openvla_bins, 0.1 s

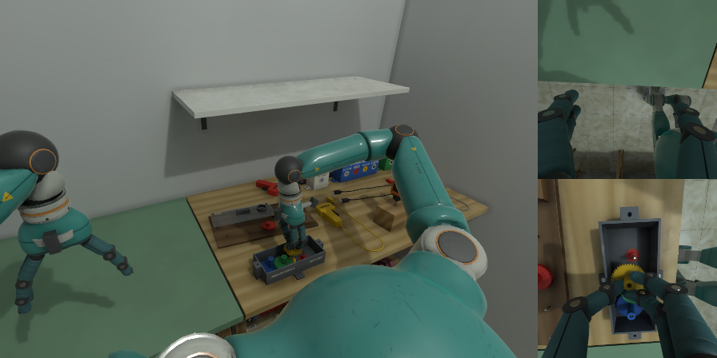R 65 183 818, 6 87 48, 46 40 -79, 0, tips 0 -12 144, 12 11 146, -12 0 144. L -325 178 491, -2 88 48, 89 -21 41, 126, tips 0 75 145, 12 -74 147, -12 -74 147. Base. Camera 617, 2 -88 -48

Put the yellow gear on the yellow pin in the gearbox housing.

128 130 129 128 128 128 0 128 128 128 128 128 128 128 128 128 128 128 128 128 128 128 255 128 128 128 128 128 128 128 128 128 128 128 128
